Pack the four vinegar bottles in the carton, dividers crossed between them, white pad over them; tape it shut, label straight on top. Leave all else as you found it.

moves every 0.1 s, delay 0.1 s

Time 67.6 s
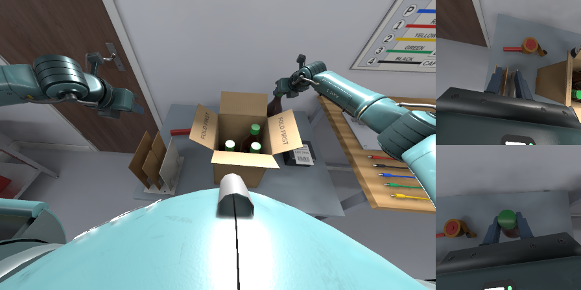C553 R565597405491576565599500513033e594553297 L435588344507586551599500487028e371527273 E505552

R496438498502499501500 L504546482486497501500
R494438497503498501500 L503545490490497501500
R493439496503498501500 L502535498494499501500
R493439495502497501500 L501523503
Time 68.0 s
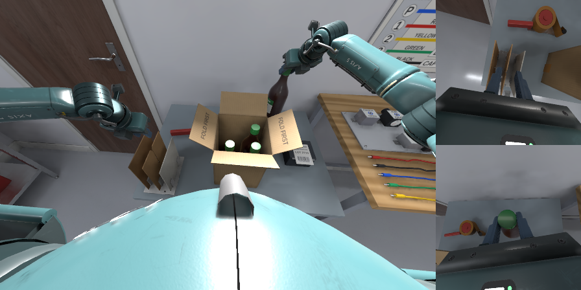C553 R564573404490575565599500515033e596542298 L436607337503594535600500492028e375530281 E505552

R492440494502497501500 L500511503
R491441494502497500500 L499504500
R491441493502497500500
R490442491502497501500
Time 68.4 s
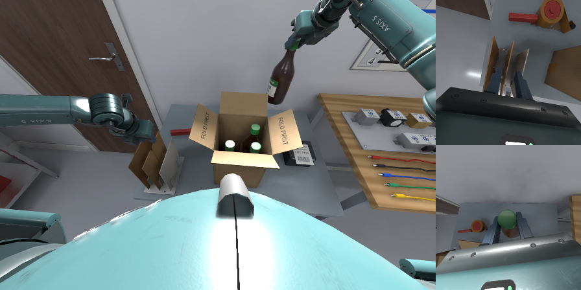C553 R561550401487575564598500519033e593531299 L437612338503594534600500491028e376531283 E505552

R483448485502497501500 L500499499
R474458478501496500500
R465473470501496500500
R459487465502497501500
